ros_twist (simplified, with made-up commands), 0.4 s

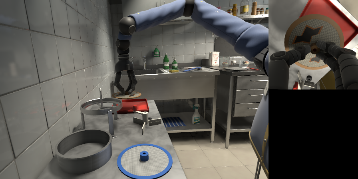R 757 -242 934, 0 0 -100, -58 -82 0, 12, tips 0 -17 175, 15 17 177, -15 18 177. Camera 345 583 1147, 39 -89 -22, -92 -39 -5

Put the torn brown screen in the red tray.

twist: {linear: {x: 0.000, y: -0.072, z: -0.116}, angular: {x: -0.01, y: 0.00, z: -0.10}}
gripper: {position: 0.000}
thumb: {thumb_x: 0.000, thumb_y: 0.000, thumb_z: 0.000}
index: {index_x: 0.000, index_y: 0.000, index_z: 0.000}
middle: {middle_x: 0.000, middle_y: 0.000, middle_z: 0.000}
